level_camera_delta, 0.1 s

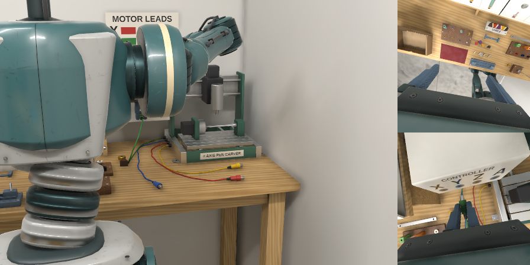R -188 353 1430, -11 89 45, 97 0 25, 15. L -759 93 1082, 0 100 0, 97 0 26, 110. Base. Camera 499, 0 28 96, 100 -1 0

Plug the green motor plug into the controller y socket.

R500499501500500500486 B500500500
